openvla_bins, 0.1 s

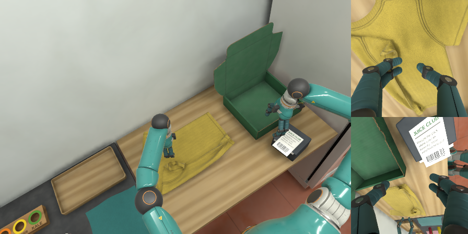R 409 28 1140, -8 54 83, 22 83 -52, 84, tips 0 -52 146, 12 50 147, -12 50 147. L -24 147 1244, 14 53 83, -2 -84 54, 30, tips 0 24 146, 12 -23 147, -12 -23 147. Base. Camera 1189, -15 -54 -83

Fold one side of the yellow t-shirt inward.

123 130 131 125 126 127 171 128 128 128 128 128 128 128 128 128 128 128 128 128 128 128 61 128 128 128 128 128 128 128 128 128 128 128 128
